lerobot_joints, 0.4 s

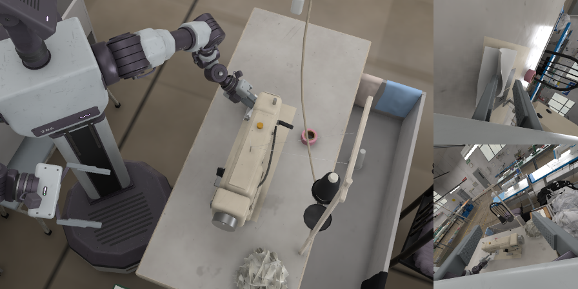R joints 96 45 -58 141 -50 -15 -31, 437 26 1418, 44 86 -27, 78 -51 -35, 104. L joints -37 56 -65 59 63 -22 23, 61 659 791, 56 55 -61, 44 43 79, 30. Torso joints 879. Camera 870 98 2419, -40 19 -90, 41 91 1
{"right_j1.pos": 95.8, "right_j2.pos": 45.4, "right_j3.pos": -57.5, "right_j4.pos": 140.5, "right_j5.pos": -49.8, "right_j6.pos": -14.5, "right_j7.pos": -31.0, "right_grip.pos": 100, "left_j1.pos": -37.1, "left_j2.pos": 56.0, "left_j3.pos": -65.1, "left_j4.pos": 58.9, "left_j5.pos": 62.5, "left_j6.pos": -22.0, "left_j7.pos": 22.9, "left_grip.pos": 28, "t1.pos": 878.6}

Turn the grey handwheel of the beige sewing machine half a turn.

{"right_j1.pos": 97.6, "right_j2.pos": 32.4, "right_j3.pos": -64.8, "right_j4.pos": 132.6, "right_j5.pos": -56.3, "right_j6.pos": -17.4, "right_j7.pos": -14.0, "right_grip.pos": 100, "left_j1.pos": -39.0, "left_j2.pos": 56.0, "left_j3.pos": -65.5, "left_j4.pos": 61.5, "left_j5.pos": 65.5, "left_j6.pos": -23.1, "left_j7.pos": 20.8, "left_grip.pos": 28, "t1.pos": 878.7}
